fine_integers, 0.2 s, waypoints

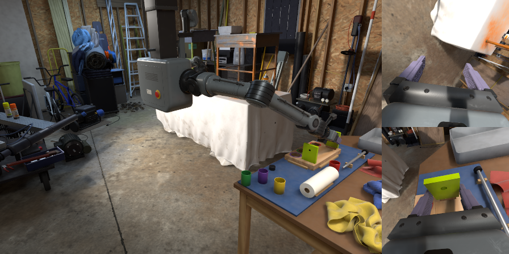R 529 -699 90, 85 -2 -53, -3 -100 0, 65. L 640 301 195, 58 5 -81, 80 14 59, 94. Base. Camera -733 -1160 613, 57 74 -35, 78 -62 -4
52948,-69931,9005,27334,-358,15213,6466,64040,30119,19519,17147,20040,6130,9400,0,0,0

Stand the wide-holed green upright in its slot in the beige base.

52952,-69932,7866,27310,-351,15215,5483,64042,30105,19598,17126,20040,6046,9400,-9,-8,2
